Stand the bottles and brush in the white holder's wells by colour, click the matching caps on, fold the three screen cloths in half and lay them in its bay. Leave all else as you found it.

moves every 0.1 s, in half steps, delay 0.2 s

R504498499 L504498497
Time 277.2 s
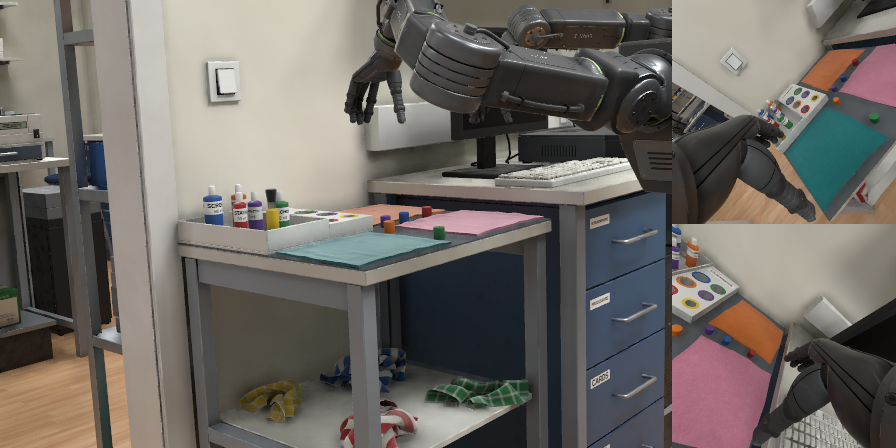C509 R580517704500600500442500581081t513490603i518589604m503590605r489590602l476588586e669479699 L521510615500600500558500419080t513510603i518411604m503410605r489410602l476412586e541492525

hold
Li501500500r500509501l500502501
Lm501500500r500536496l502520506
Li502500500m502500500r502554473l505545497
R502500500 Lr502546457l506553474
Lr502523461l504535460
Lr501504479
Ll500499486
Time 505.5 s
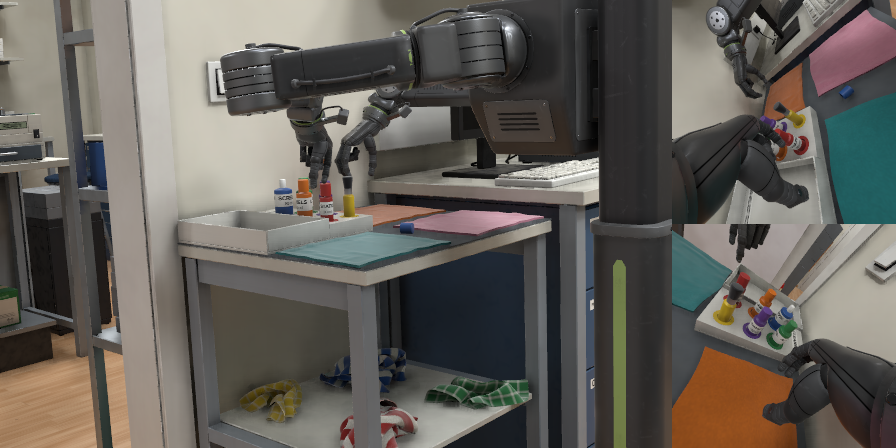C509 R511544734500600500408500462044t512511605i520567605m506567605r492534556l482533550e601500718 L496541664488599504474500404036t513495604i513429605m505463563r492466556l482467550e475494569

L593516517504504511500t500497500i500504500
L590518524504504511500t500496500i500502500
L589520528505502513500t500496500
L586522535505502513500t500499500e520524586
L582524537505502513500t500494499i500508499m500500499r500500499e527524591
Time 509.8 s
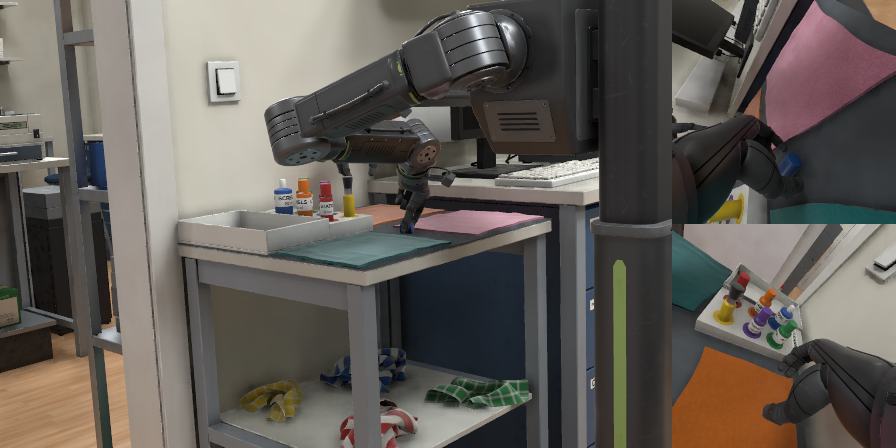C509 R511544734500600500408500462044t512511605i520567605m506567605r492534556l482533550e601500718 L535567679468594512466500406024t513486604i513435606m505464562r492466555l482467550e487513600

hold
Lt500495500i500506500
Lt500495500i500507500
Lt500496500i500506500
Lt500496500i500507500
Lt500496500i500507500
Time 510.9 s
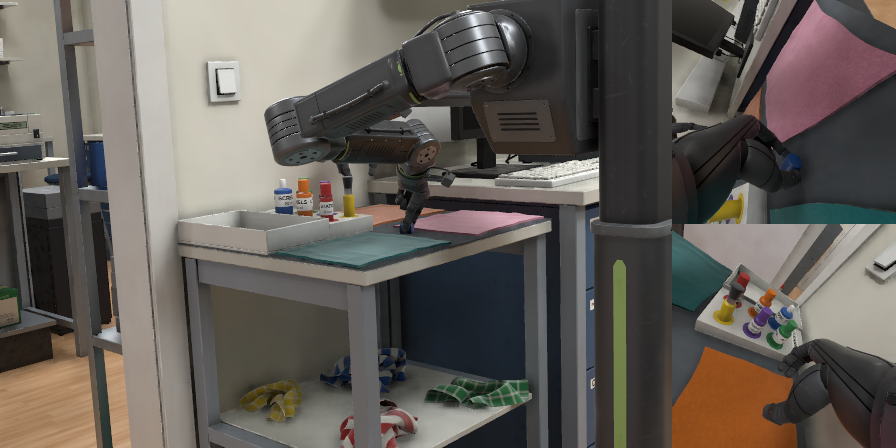C509 R511544734500600500408500462044t512511605i520567605m506567605r492534556l482533550e601500718 L535567679468594512466500406010t513478605i513448606m505464562r492466555l482467550e487513600

Li501509498m500500497l501500498
Lt501490498m500500497r500500498l501499498
Lr500500498l500500498
hold
Lm500500497r500500498l500500498
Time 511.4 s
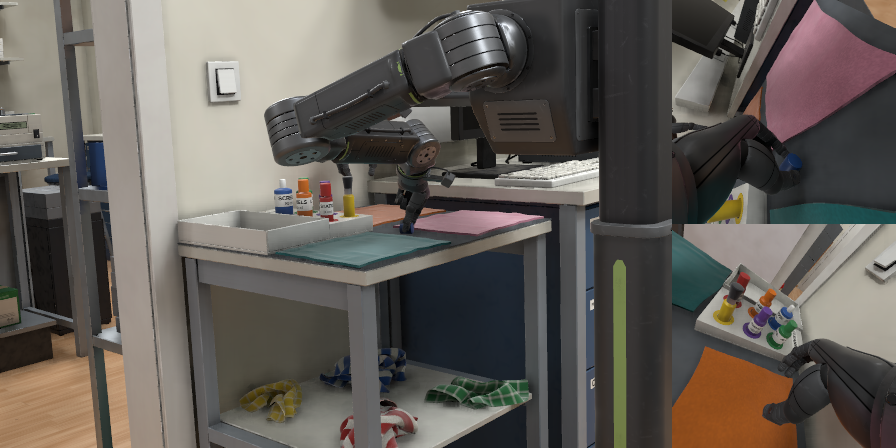C509 R511544734500600500408500462044t512511605i520567605m506567605r492534556l482533550e601500718 L535567679468594512466500406009t513478604i513449606m505463557r492466551l483467546e487514600

hold
hold
L502494498
L502488498m500499499r500499499l500499499
L502484498
L500484498
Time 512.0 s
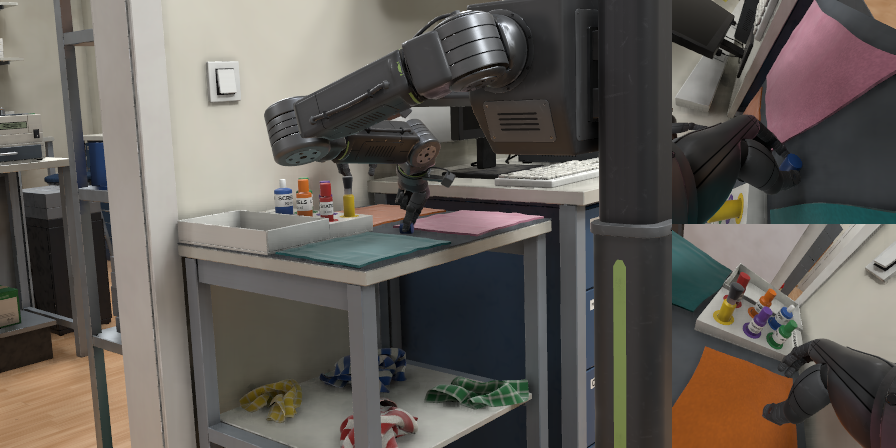C509 R511544734500600500408500462044t512511605i520567605m506567605r492534556l482533550e601500718 L535566679468594512466500406009t513478604i513449606m505463554r492466549l482467544e487513600

hold
Lr500499499
hold
hold
hold
hold
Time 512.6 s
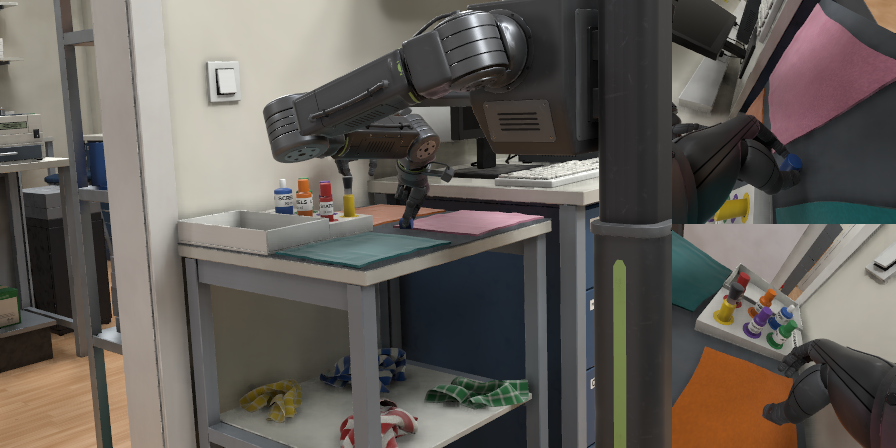C509 R511544734500600500408500462044t512511605i520567605m506567605r492534556l482533550e601500718 L535564679468594512466500406009t513478604i513449606m505462554r492465548l482466544e486512600

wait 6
L500492498
L499486496
L497474493
L492462491e489472496
L483450487499496496500e481462487
L473442485499494492500
L460442483497490486500
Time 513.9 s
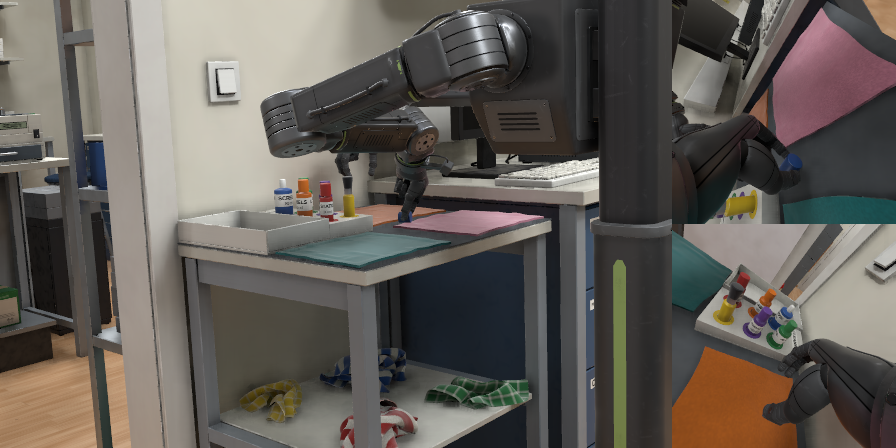C509 R511544734500600500408500462044t512511605i520567605m506567605r492534556l482533550e601500718 L533559678468594512466500406009t513478604i513449606m505462554r492465548l482466544e484508600

L450446483496486480500
L444452482496484476500
L439458481495482474500
L438460483495480474500
L437462481495480474500
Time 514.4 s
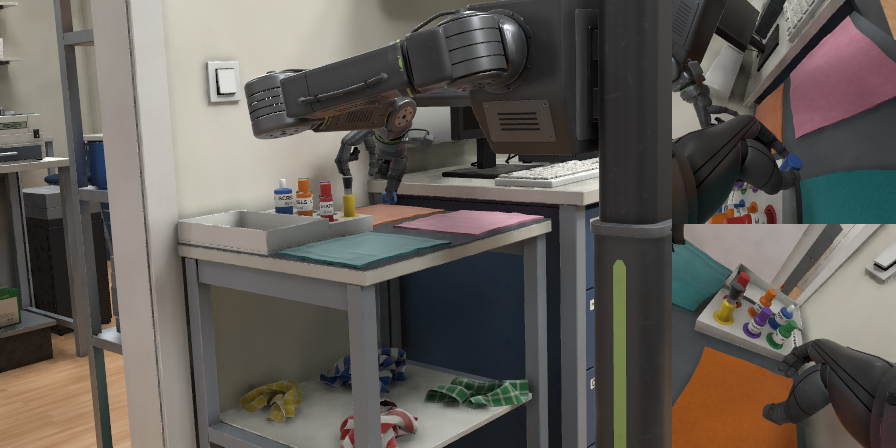C509 R511544734500600500408500462044t512511605i520567605m506567605r492534556l482533550e601500718 L524548674480598507476502403009t513478604i513449606m505462554r492465548l482466544e479502590

L438462483495480474500
L438462483497482474500
L438462485497482474500
L440464485497482474500
L443466488497482474500
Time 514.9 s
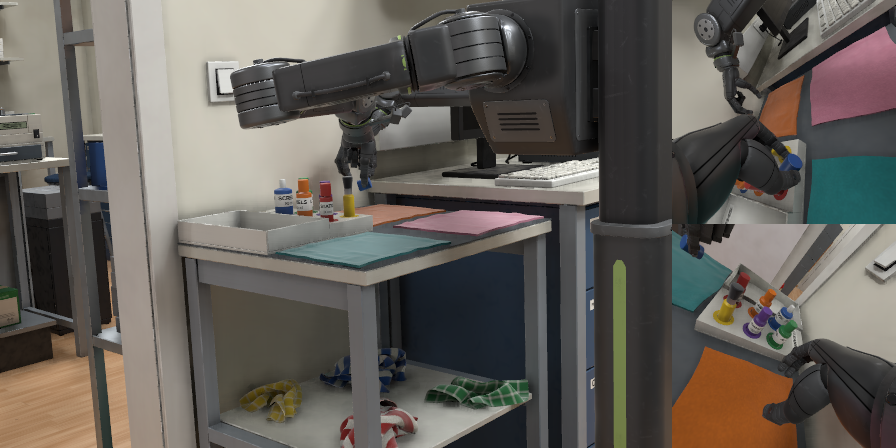C509 R511544734500600500408500462044t512511605i520567605m506567605r492534556l482533550e601500718 L511541671498600502489502401009t513478604i513449606m505462554r492465548l482466544e476498579

L445468490499482474500
L448470495501482473500
L451474499501482473500
L454476503503482475500e499496484
L456480506503482475500e499500486
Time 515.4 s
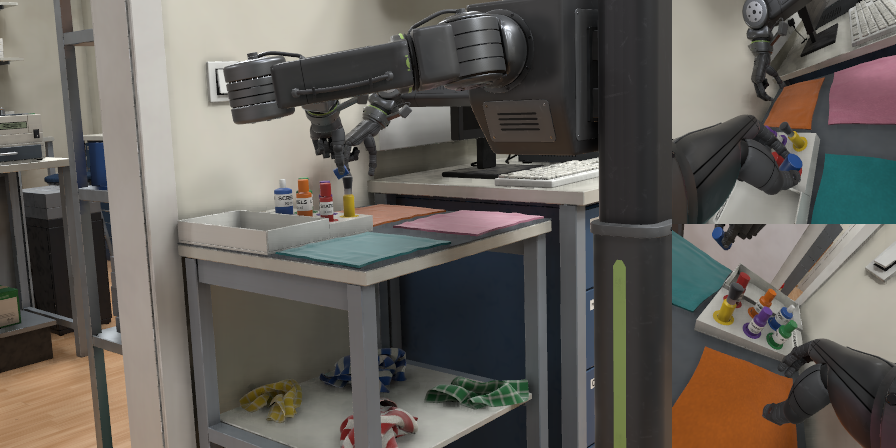C509 R511544734500600500408500462044t512511605i520567605m506567605r492534556l482533550e601500718 L500534669517598503503502400009t513478604i513449606m505462554r492465548l482466544e475496572

L459482510505482475500e500502490
L462484513507482474500
L464486517507482474500
L465488521507482474500
L467490520507482474500
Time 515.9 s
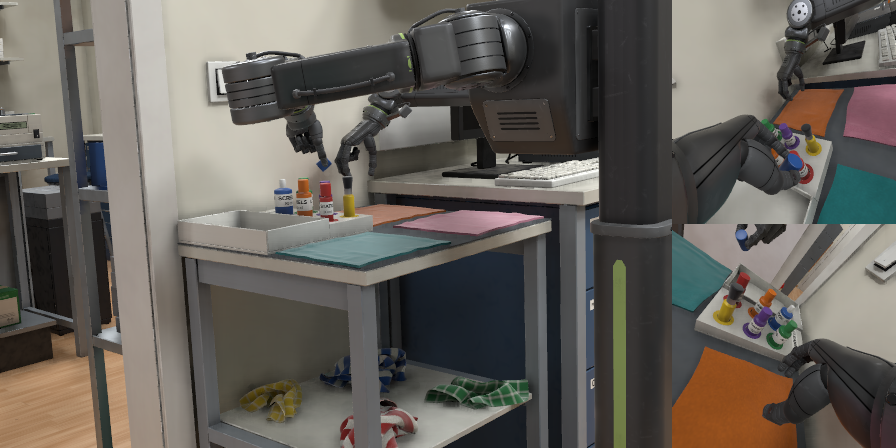C509 R511544734500600500408500462044t512511605i520567605m506567605r492534556l482533550e601500718 L492531672534593510516504401009t513478604i513449606m505462554r492465548l482466544e475497570

L467492520509482474500
L469490520509482474500
L469492520509482474500
L470490522510482476500
L469490520508482476500
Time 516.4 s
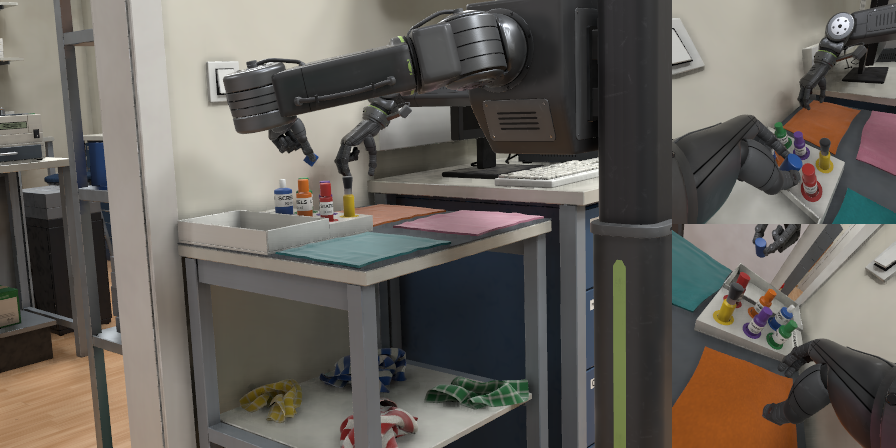C509 R511544734500600500408500462044t512511605i520567605m506567605r492534556l482533550e601500718 L486529677550584520529505404009t513478604i513449606m505462554r492465548l482466544e476500571

L469490520507484474500
L469490520509484474500
L470492522509482474500
L470492522509482474500
L472494524508482476500
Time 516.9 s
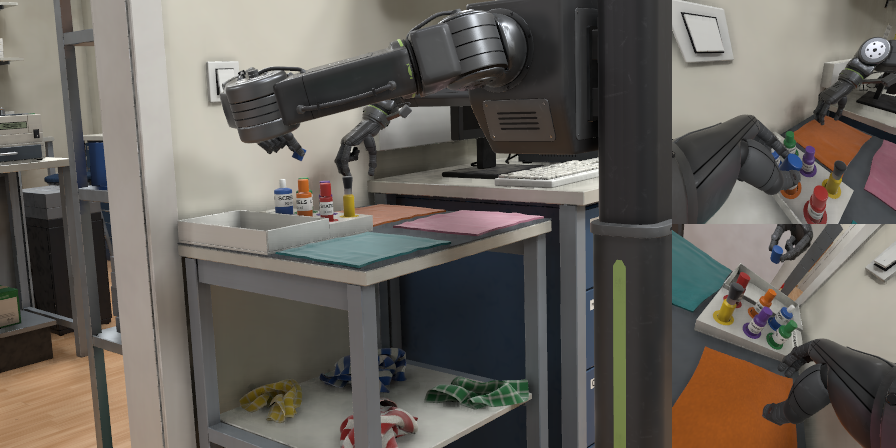C509 R511544734500600500408500462044t512511605i520567605m506567605r492534556l482533550e601500718 L479526682561573531541504409009t513478604i513449606m505462554r492465548l482466544e477503573

L474496525510482476500
L477500527510482476500
L477502531512482477500e506516523
L482508534512480477500
L485512537514480479500
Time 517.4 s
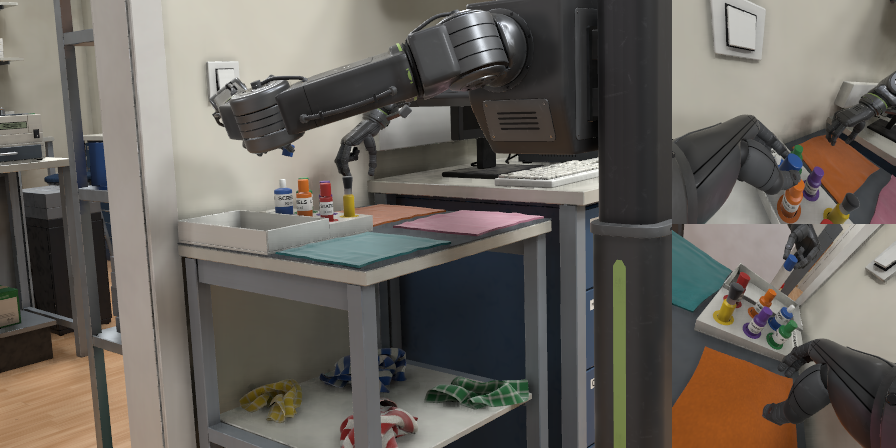C509 R511544734500600500408500462044t512511605i520567605m506567605r492534556l482533550e601500718 L474525688569559543553501415009t513478604i513449606m505462554r492465548l482466544e478507577

L487516541514480479500
L490518545515480481500
L492520544515480481500
L494520542513482483500
L494526534512484486500
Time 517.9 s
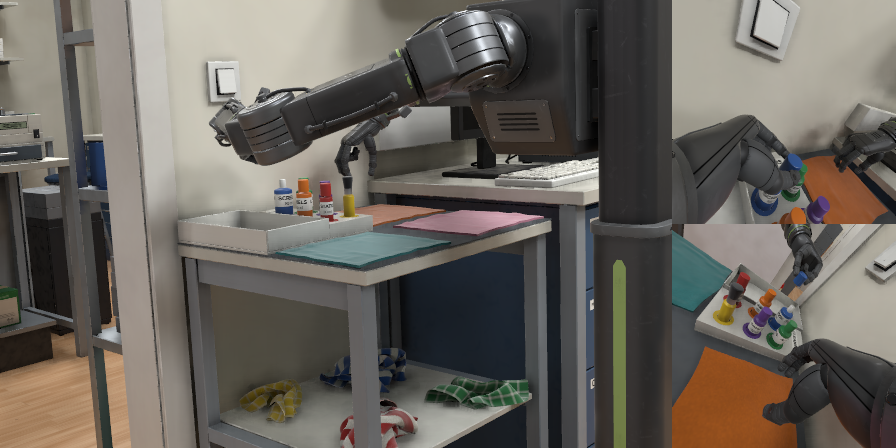C509 R511544734500600500408500462044t512511605i520567605m506567605r492534556l482533550e601500718 L471528697569543558564501423009t513478604i513449606m505462554r492465548l482466544e480512583

L497532525508488490500
L499534514505492493500
L501532506
L502524500
L502516498
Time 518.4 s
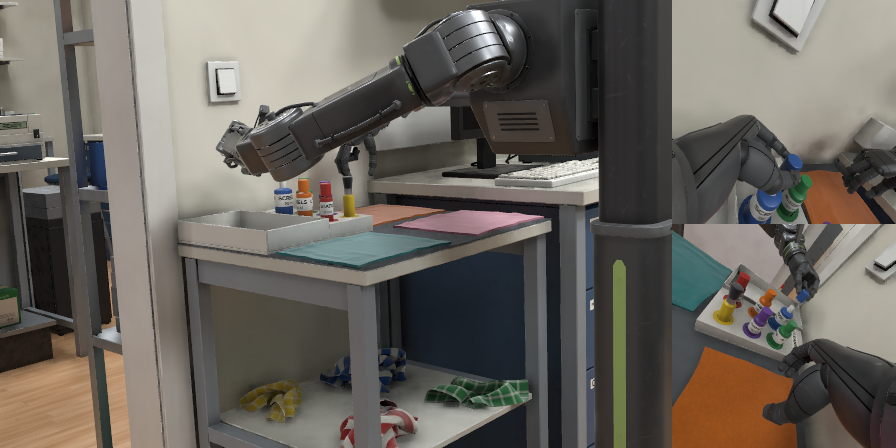C509 R511544734500600500408500462044t512511605i520567605m506567605r492534556l482533550e601500718 L469534703568535565569500428009t513478604i513449606m505462554r492465548l482466544e484518588

L502508498
hold
hold
hold
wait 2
L504496497
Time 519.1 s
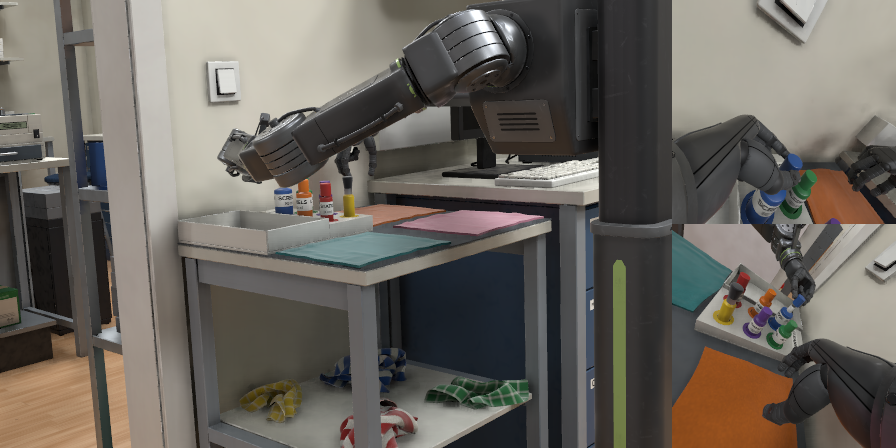C509 R511544734500600500408500462044t512511605i520567605m506567605r492534556l482533550e601500718 L469537703567535565570500428009t513478604i513449606m505462554r492465548l482466544e485520588

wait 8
Li501510496
L502500500
L502502498
L502504498500500498500
L502506498
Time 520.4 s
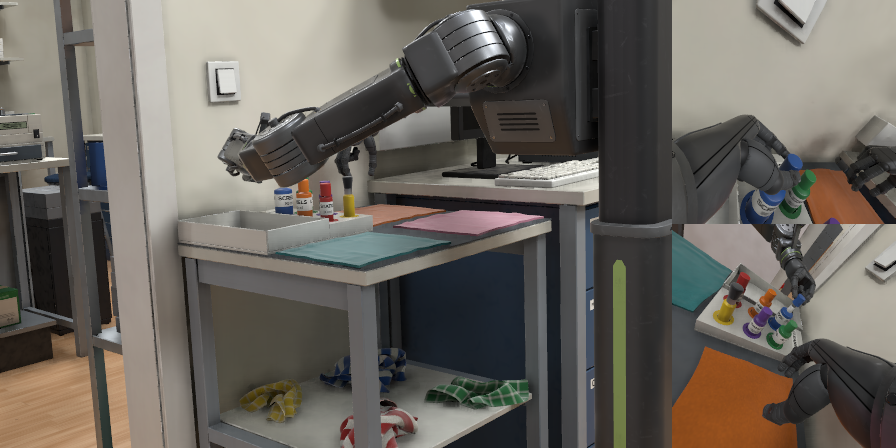C509 R511544734500600500408500462044t512511605i520567605m506567605r492534556l482533550e601500718 L469537703567535565570500428009t513478604i513450606m505462554r492465548l482466544e485520588

L502506498498500498500
L500506498498500498500
L500506498
L502506498
L502506498
